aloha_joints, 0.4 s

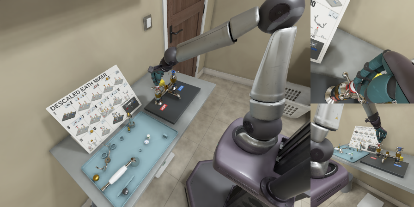R joints 37 22 44 104 -51 30 52, 578 -20 998, 2 0 -100, 97 -24 2, 0, tips 15 43 124, 23 52 125, 6 51 125, -10 41 60, -22 40 55. Torso joints 632. Base. Camera 120 470 1504, 50 -50 -71, -76 -65 -9
[0.646, 0.378, 0.769, 1.819, -0.886, 0.532, 0.911, 0.00, 0.015, 0.043, 0.124, 0.023, 0.052, 0.125, 0.006, 0.051, 0.125, -0.010, 0.041, 0.060, -0.022, 0.040, 0.055, 0.632, 0.000, 0.000, 0.000]

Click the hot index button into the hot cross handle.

[0.626, 0.392, 0.746, 1.839, -0.912, 0.518, 0.940, 0.00, 0.016, 0.056, 0.119, 0.022, 0.045, 0.122, 0.006, 0.045, 0.122, -0.010, 0.042, 0.057, -0.022, 0.042, 0.051, 0.631, 0.000, 0.000, 0.000]
